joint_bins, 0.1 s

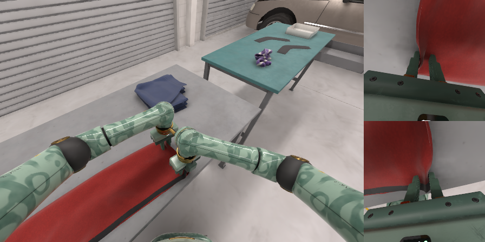R joints 50 15 -75 97 85 -112 75, 374 -7 814, -2 7 -100, 58 -81 -7, 21. L joints 60 13 -72 73 90 -109 -55, 488 74 813, -4 4 -100, -57 82 6, 21. Torso joints 353. Base. Head 0 49. Camera 138 -1 1387, 66 0 -75, 0 -100 0

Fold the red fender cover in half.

128 128 128 128 127 128 129 40 129 127 127 126 130 125 129 40 128 128 128 128 128 128
